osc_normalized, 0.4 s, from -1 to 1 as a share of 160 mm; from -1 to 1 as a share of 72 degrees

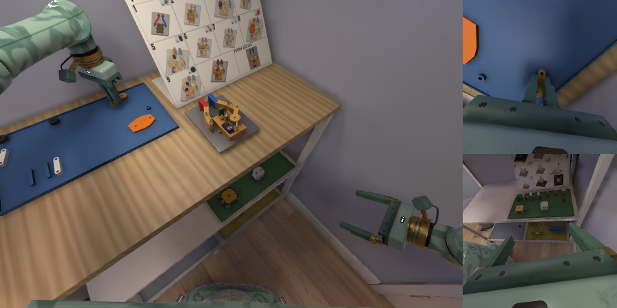R 381 -344 697, 55 65 -52, 77 -64 2, 110. L 673 377 840, 0 0 -100, 41 91 0, 12. Base. Camera 194 1 1235, 57 1 -82, 2 -100 0

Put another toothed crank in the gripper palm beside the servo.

[0.000, 0.000, 0.000, 0.000, 0.000, 0.000, -1.00, -0.015, -0.018, 0.048, 0.000, 0.001, -0.006, 1.00, 0.000, 0.000, 0.000]
